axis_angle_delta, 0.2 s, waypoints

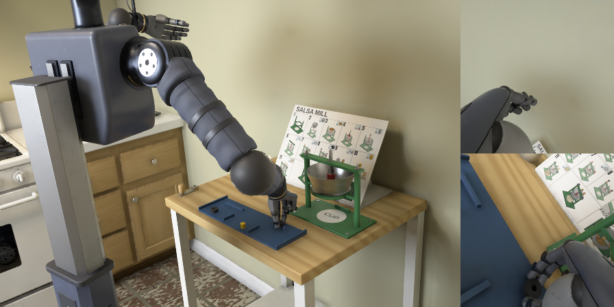R 391 -306 21, 0 0 -100, 96 27 0, 22, tips 15 26 125, 24 63 126, 6 62 126, -10 40 66, -21 39 60. L 516 115 610, 59 -79 -19, -77 -62 16, 96, tips 15 12 123, 21 -106 124, 4 -106 125, -13 -107 122, -28 -104 102. Base. Camera -670 -989 693, 74 59 -33, 60 -80 -8

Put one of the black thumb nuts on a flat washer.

right position: 0.0 0.0 0.0; gripper: 0.7; thumb: 0.0 0.4 0.0; index: 0.0 -0.3 -0.1; middle: 0.0 -0.3 0.0; little: 0.0 0.0 -0.1
left position: 0.0 0.0 0.0; thumb: 0.0 0.0 0.0
base: 0.1 0.0 0.0
